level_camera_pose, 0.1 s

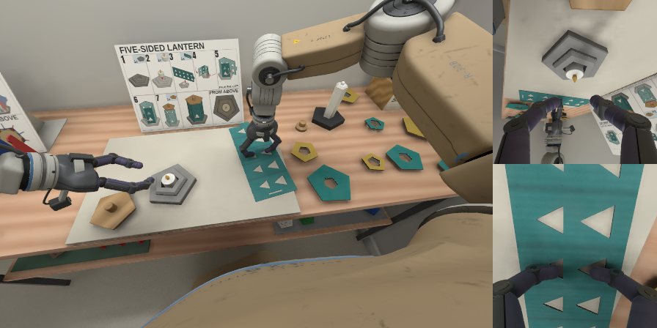R 46 473 383, 0 100 0, 95 0 30, 35, tips 0 -26 130, 0 26 130. L -246 356 231, 49 74 47, -69 0 72, 41, tips 0 29 146, 0 -29 147. Base. Head -20 54. Camera 481, 0 81 59, 100 0 0
R511618346500600500595500530035t500500500i500500500 L439589308549574547431500572041t500500500i500500500 B500500500 E500500

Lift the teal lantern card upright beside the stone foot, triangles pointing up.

R511618346500600500595500530024t500507500i500495500 Lt500499500
